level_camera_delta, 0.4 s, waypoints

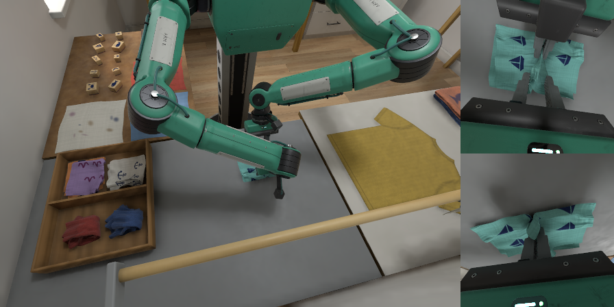R 147 702 376, -11 91 41, -97 -1 -24, 3. L 134 672 431, 9 91 -41, -97 -1 -24, 26. Base. Camera 719, 2 85 52, 100 -3 0

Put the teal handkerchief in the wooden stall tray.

R500483500500500500499 L499464524
